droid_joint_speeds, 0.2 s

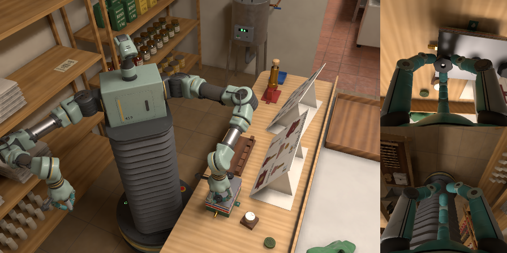R joints 81 64 -72 113 -134 125 -22, 433 -351 181, 0 0 -100, -89 -45 0, 14, tips 0 -15 147, 13 8 147, -13 8 146. L joints 106 40 -125 96 -101 76 -155, 516 261 103, 0 0 -100, -100 5 0, 31, tips 0 23 146, 22 -12 146, -19 -12 146. Torso joints 385. Base. Camera 1314 -13 1278, -73 16 -67, 25 97 -5

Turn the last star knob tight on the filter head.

[0.00, 0.00, 0.00, 0.00, 0.00, 0.00, 0.00, 0.90, 0.000, 0.000, 0.000, 0.000, 0.000, 0.000, 0.000, 0.000, 0.000, 0.00, 0.00, 0.00, 0.00, 0.00, 0.00, 0.00, 0.89, 0.000, 0.000, 0.000, 0.000, 0.000, 0.000, 0.000, 0.000, 0.000, 0.000, 0.000, 0.000, 0.00]
